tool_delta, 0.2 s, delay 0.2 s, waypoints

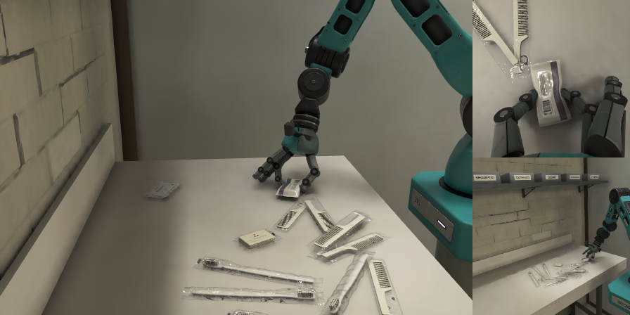R 120 401 994, -24 86 -45, -89 -1 45, 30, tips 0 -26 121, 19 78 115, 0 19 122, -19 79 115. Camera 416, 0 32 95, 100 0 0

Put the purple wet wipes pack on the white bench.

R499501501500500500486t500503499i500499501m500497499r500499500
